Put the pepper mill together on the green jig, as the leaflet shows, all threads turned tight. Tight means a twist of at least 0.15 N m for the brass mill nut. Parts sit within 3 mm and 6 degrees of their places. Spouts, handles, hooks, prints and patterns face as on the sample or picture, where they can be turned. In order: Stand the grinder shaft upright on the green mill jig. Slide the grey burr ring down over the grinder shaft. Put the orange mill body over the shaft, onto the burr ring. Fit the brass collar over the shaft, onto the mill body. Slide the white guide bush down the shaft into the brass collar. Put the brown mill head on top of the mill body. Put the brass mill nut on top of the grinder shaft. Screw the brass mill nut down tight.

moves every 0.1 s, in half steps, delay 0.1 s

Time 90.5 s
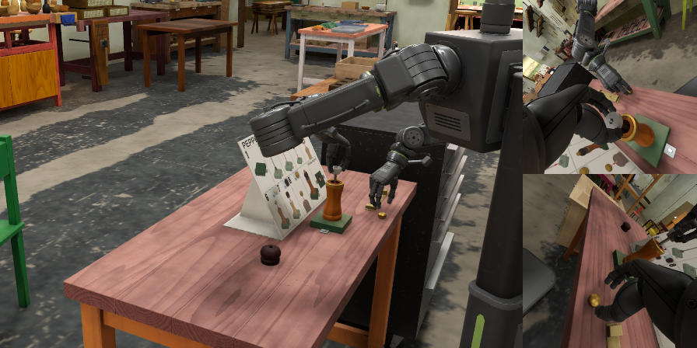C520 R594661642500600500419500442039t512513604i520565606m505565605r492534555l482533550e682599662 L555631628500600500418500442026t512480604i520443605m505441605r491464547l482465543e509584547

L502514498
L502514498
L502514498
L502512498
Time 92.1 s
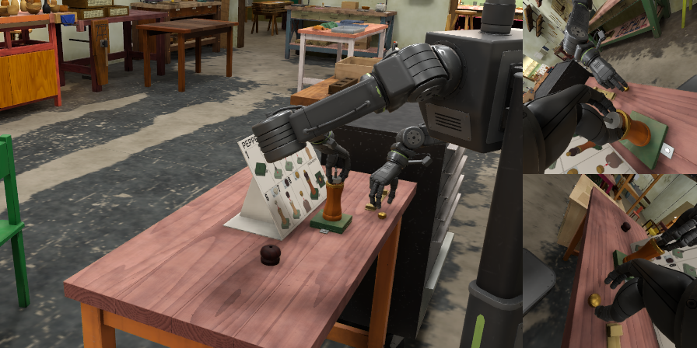C520 R594661642500600500419500442039t512513604i520565606m505565605r492534555l482533550e682599662 L555638627499600500418500443025t512480604i520443605m505441605r491464547l482465543e511586547

hold
hold
Lt501488497i499505499
Lt500495499i500502500m500503499
Lt500501500i500499500m500499500
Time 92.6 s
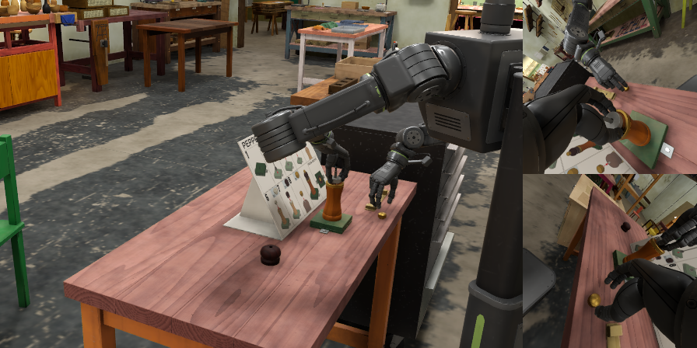C520 R594661642500600500419500442039t512513604i520565606m505565605r492534555l482533550e682599662 L555638627499600500418500443027t513481604i520442605m505441605r491464547l482465543e511586547

Lt500501500i500499500
Lt500501500i500498500m500498500
Lt500502500i500498500m500498500
Lt500505500i500496500m500495500
Lt500507500i500494500m500494500r500501504l501502502
Lt500505500i500494500r500501503l500502504
Lr500501506l500501503
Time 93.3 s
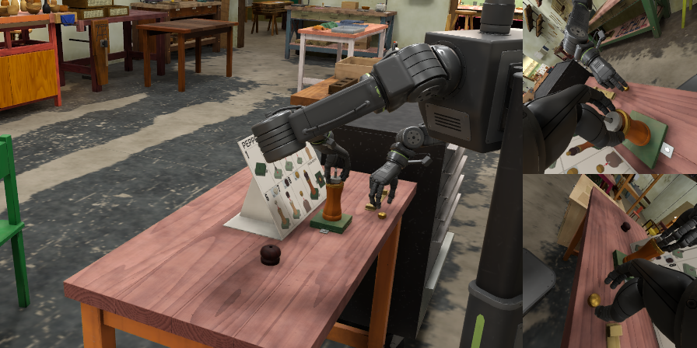C520 R594661642500600500419500442039t512513604i520565606m505565605r492534555l482533550e682599662 L555638627499600500418500442039t513487604i520436605m505434605r491465549l482466544e511586547

Lr500501504l500500505
Lr500501504
L502498500r500500502
L502486500i500499500r500500502
